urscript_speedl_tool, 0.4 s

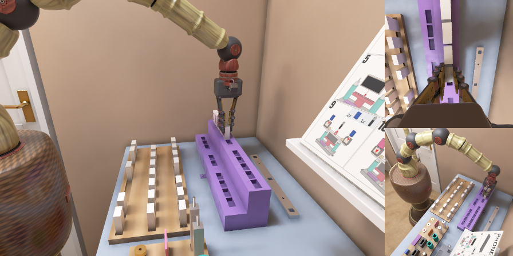R 121 333 827, 0 100 0, 99 0 13, 17. Base. Camera 1303, -1 38 93, 100 2 0

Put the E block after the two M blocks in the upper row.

speedl(in_tool([0.002, 0.000, 0.006, 0.00, 0.00, 0.00]), a=5)
rq_move(192)
set_base([0.000, 0.000, 0.000])
